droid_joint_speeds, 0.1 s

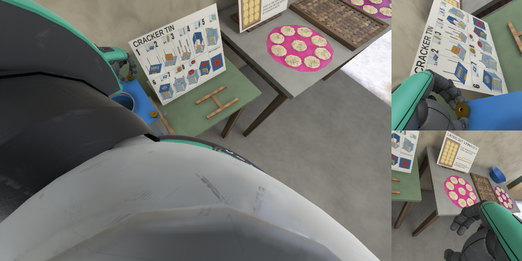R joints 52 101 -26 126 109 -69 5, 362 -304 491, 0 1 -100, 89 46 1, 31, tips 15 24 124, 23 70 125, 7 70 125, -10 40 66, -22 39 59. L joints 33 125 -81 130 36 -4 56, 256 455 211, 0 0 -100, -100 6 0, 20, tips 15 -26 124, 24 -63 126, 6 -59 125, -10 -40 66, -21 -39 59. Torso joints 392. Base. Head 31 69. Camera 54 29 644, 30 19 -94, 51 -86 -1

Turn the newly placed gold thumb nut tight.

[0.00, -0.02, 0.02, -0.01, -0.01, -0.02, 0.01, 0.68, 0.000, 0.000, 0.000, 0.000, 0.000, 0.000, 0.000, 0.000, 0.000, 0.000, 0.000, 0.000, 0.000, 0.000, 0.000, -1.59, 0.13, 1.07, -0.63, -0.80, 1.54, 0.02, 0.98, 0.000, -0.039, -0.016, -0.005, 0.020, -0.007, 0.000, 0.016, -0.010, 0.000, 0.000, 0.000, 0.004, 0.000, -0.010, -0.004, 0.000, 0.000, 0.00, 0.00, 0.00]
